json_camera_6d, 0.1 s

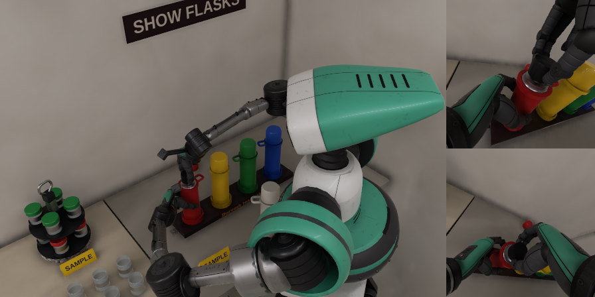R -116 86 1400, 2 81 59, -37 -54 76, 34, tips 15 20 125, 24 69 126, 6 68 125, -10 43 55, -22 42 51. L -112 174 1464, 67 14 73, 61 46 -65, 52, tips 15 -13 124, 23 -80 126, 7 -81 126, -10 -43 56, -22 -42 51. Base. Camera 1116, -3 -80 -60
{"right": {"position": [-0.116, 0.086, 1.400], "rotation": [-0.930, 0.235, -0.281, -0.366, -0.543, 0.756], "gripper": 0.034, "thumb": [0.015, 0.020, 0.125], "index": [0.024, 0.069, 0.126], "middle": [0.006, 0.068, 0.125], "ring": [-0.010, 0.043, 0.055], "little": [-0.022, 0.042, 0.051]}, "left": {"position": [-0.112, 0.174, 1.464], "rotation": [0.424, -0.878, -0.224, 0.610, 0.459, -0.646], "gripper": 0.052, "thumb": [0.015, -0.013, 0.124], "index": [0.023, -0.080, 0.126], "middle": [0.007, -0.081, 0.126], "ring": [-0.010, -0.043, 0.056], "little": [-0.022, -0.042, 0.051]}, "base": [0.000, 0.000, 0.000]}

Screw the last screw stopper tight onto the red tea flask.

{"right": {"position": [-0.114, 0.086, 1.400], "rotation": [-0.933, 0.238, -0.270, -0.358, -0.546, 0.757], "gripper": 0.019, "thumb": [0.019, 0.045, 0.118], "index": [0.022, 0.056, 0.123], "middle": [0.006, 0.057, 0.121], "ring": [-0.011, 0.042, 0.056], "little": [-0.022, 0.042, 0.050]}, "left": {"position": [-0.111, 0.175, 1.465], "rotation": [0.424, -0.878, -0.222, 0.611, 0.458, -0.646], "gripper": 0.037, "thumb": [0.018, -0.048, 0.115], "index": [0.021, -0.061, 0.122], "middle": [0.006, -0.064, 0.122], "ring": [-0.010, -0.043, 0.055], "little": [-0.021, -0.041, 0.051]}, "base": [0.000, 0.000, 0.000]}
